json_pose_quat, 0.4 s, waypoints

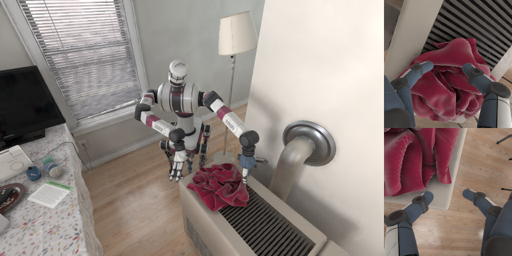R 783 167 805, 39 26 -88, 86 -45 24, 47, tips 0 -33 145, 23 102 130, 0 32 147, -23 102 130. L 788 504 840, 19 8 -98, 93 -35 15, 48, tips 0 33 145, 23 -102 129, 0 -32 147, -23 -102 129. Camera 1455 346 1615, -80 -16 -57, -18 98 -3
{"right": {"position": [0.783, 0.167, 0.805], "rotation": [0.006, -0.817, -0.524, -0.242], "gripper": 0.047, "thumb": [0.000, -0.033, 0.145], "index": [0.023, 0.102, 0.130], "middle": [0.000, 0.032, 0.147], "ring": [-0.023, 0.102, 0.130]}, "left": {"position": [0.788, 0.504, 0.840], "rotation": [0.021, 0.814, 0.571, 0.100], "gripper": 0.048, "thumb": [0.000, 0.033, 0.145], "index": [0.023, -0.102, 0.129], "middle": [0.000, -0.032, 0.147], "ring": [-0.023, -0.102, 0.129]}}

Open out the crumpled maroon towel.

{"right": {"position": [0.786, 0.166, 0.801], "rotation": [0.029, -0.810, -0.529, -0.250], "gripper": 0.038, "thumb": [0.000, -0.028, 0.145], "index": [0.023, 0.103, 0.129], "middle": [0.000, 0.027, 0.147], "ring": [-0.023, 0.103, 0.129]}, "left": {"position": [0.786, 0.508, 0.833], "rotation": [0.027, 0.779, 0.621, 0.086], "gripper": 0.023, "thumb": [0.000, 0.019, 0.141], "index": [0.023, -0.098, 0.132], "middle": [0.000, -0.011, 0.141], "ring": [-0.023, -0.100, 0.131]}}
